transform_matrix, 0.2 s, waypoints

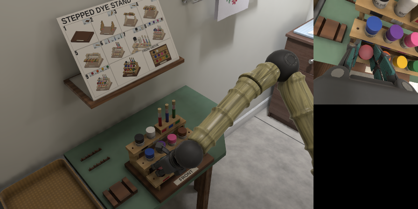R 685 -68 109, 56 -20 -80, -33 -95 1, 35. Base. Camera 315 522 976, 42 -65 -63, -86 -51 -4
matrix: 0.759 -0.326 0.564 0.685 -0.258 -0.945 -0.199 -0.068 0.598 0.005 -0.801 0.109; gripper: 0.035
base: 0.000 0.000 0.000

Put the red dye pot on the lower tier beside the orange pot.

matrix: 0.768 -0.326 0.551 0.684 -0.265 -0.945 -0.190 -0.067 0.583 0.000 -0.813 0.106; gripper: 0.030
